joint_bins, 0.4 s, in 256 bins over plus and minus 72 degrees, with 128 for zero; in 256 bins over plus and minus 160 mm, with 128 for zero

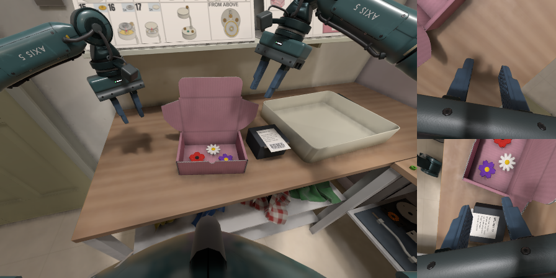R joints 103 33 -79 74 -68 103 -78, 512 -146 281, -10 28 -95, 81 57 9, 41. L joints 99 45 -83 91 -79 101 -92, 487 219 212, -3 -7 -100, -64 77 -3, 35. Torso joints 295. Base. Head 0 43. Camera 112 0 468, 73 0 -68, 0 -100 0

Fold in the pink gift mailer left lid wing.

125 122 134 100 139 116 156 85 124 119 133 100 141 117 167 83 129 128 128 128 128 128
